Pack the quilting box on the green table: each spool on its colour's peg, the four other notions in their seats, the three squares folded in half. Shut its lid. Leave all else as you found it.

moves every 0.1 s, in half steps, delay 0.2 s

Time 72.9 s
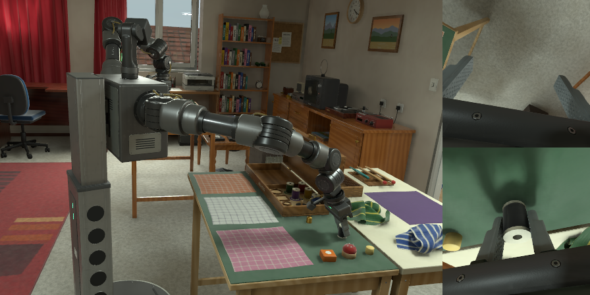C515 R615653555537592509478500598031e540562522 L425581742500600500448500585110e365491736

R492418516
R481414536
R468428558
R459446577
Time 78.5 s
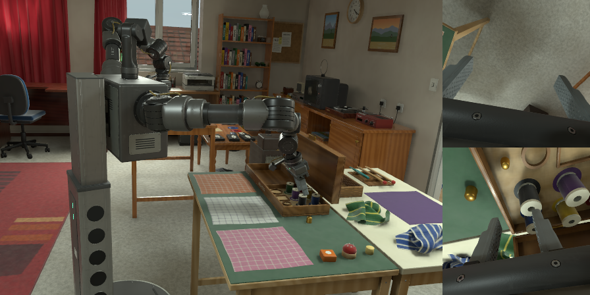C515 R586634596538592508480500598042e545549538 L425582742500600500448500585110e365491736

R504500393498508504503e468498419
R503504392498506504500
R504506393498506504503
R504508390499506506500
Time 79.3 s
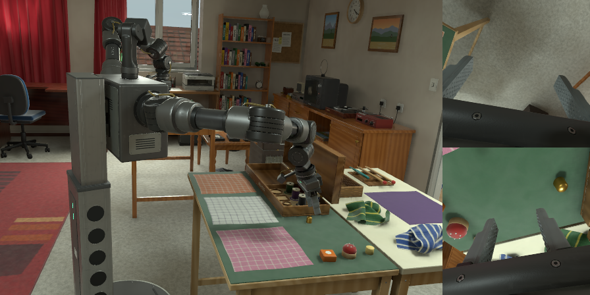C515 R588635555532595505488499599053e532551507 L425581742500600500448500585110e365491736

R505522395498506504500
R508526395500506503500
R508532395500506503500
R509540407
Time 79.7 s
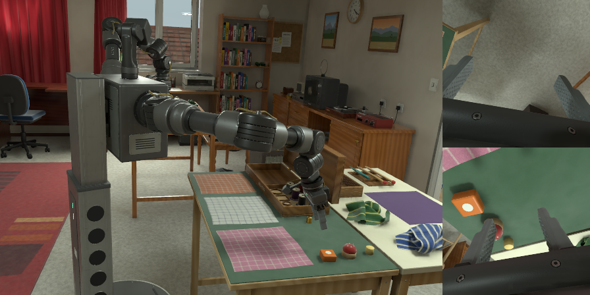C515 R589640533530595502493500600057e523555495 L425581742500600500448500585110e365491736

R511548423e487510485
R511556450e502508499
R510556480
R506548498
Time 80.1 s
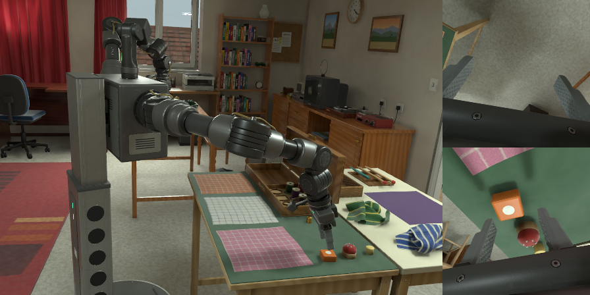C515 R591647518529596502494500600057e520557492 L425581742500600500448500585110e365491736

R504532502
R501516502
hold
hold
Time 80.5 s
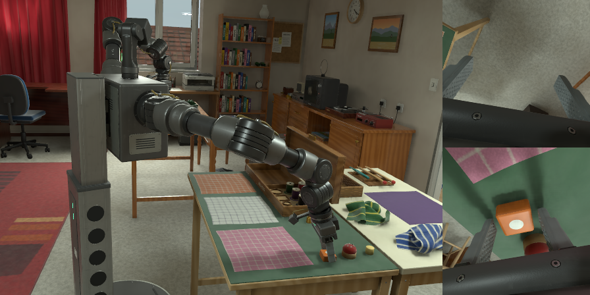C515 R592655517529596502494500600057e522559494 L425581742500600500448500585110e365491736

R500498500500500500495
hold
hold
R500500500
R500500500500500500495
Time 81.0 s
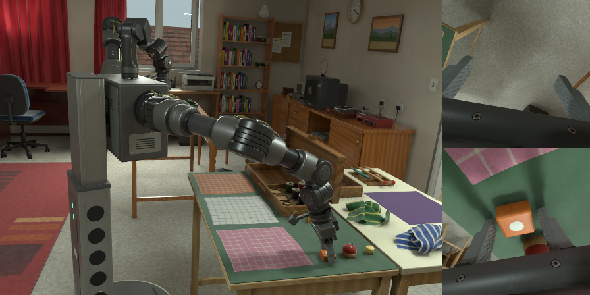C515 R592656517529596502494500600057e522559494 L425581742500600500448500585110e365491736

hold
R500500500500500500495
hold
R500500500500500500495
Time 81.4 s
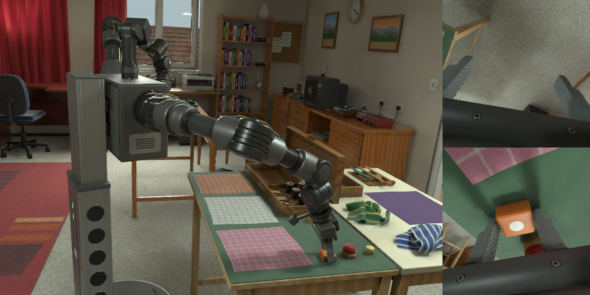C515 R592656517529596502494500600047e522559494 L425581742500600500448500585110e365491736

hold
R500500500500500500495
hold
R500500500500500500504
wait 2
R500484500
R500468500
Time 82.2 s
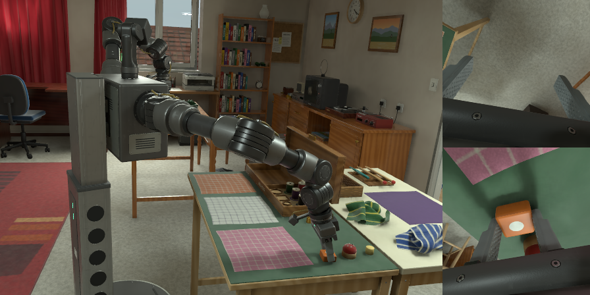C515 R592656517529596502494500600041e522559494 L425581742500600500448500585110e365491736

R500446503
R497434512
R492434543
R486444572500498500500
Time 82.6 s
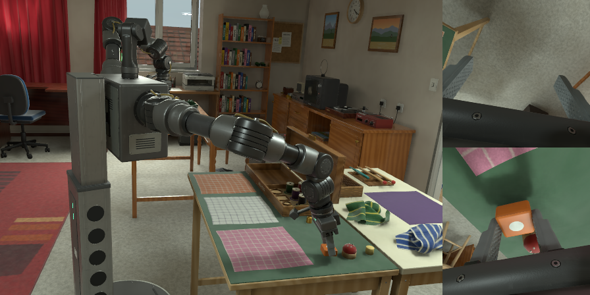C515 R592649517529596502494500600041e521558493 L425581742500600500448500585110e365491736

R481460596500496500500
R478470605500494500500e529482533
R477480608500494500500e535482541
R476484606500494500500e536478546
